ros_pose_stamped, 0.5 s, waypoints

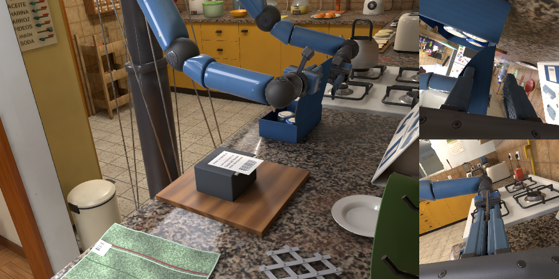R 568 -25 225, 6 100 -1, 98 -6 -17, 6. L 548 145 117, -6 -93 -38, 99 1 -17, 44. Base. Camera 921 -1085 542, -52 74 -43, 83 55 -8
right_pose: {position: {x: 0.5680, y: -0.0250, z: 0.2250}, orientation: {x: -0.556, y: -0.442, z: -0.471, w: 0.523}}
right_gripper: {position: 0.0063}
left_pose: {position: {x: 0.5484, y: 0.1452, z: 0.1174}, orientation: {x: 0.550, y: 0.620, z: -0.440, w: 0.345}}
left_gripper: {position: 0.0439}
base: {forward: 0.0000, left: 0.0000, turn_left: 0.000}

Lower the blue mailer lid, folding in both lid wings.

right_pose: {position: {x: 0.5684, y: -0.0247, z: 0.2248}, orientation: {x: -0.557, y: -0.438, z: -0.475, w: 0.521}}
right_gripper: {position: 0.0003}
left_pose: {position: {x: 0.5478, y: 0.1114, z: 0.1168}, orientation: {x: 0.551, y: 0.619, z: -0.442, w: 0.344}}
left_gripper: {position: 0.0443}
base: {forward: -0.0002, left: -0.0001, turn_left: 0.000}
